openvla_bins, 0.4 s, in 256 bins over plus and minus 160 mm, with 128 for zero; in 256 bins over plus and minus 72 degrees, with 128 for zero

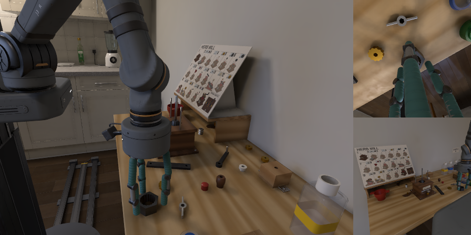R -69 194 475, -3 94 35, 46 32 -83, 62. Base. Camera 381, 4 -93 -36

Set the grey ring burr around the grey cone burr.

128 128 128 128 128 128 18 128 128 128
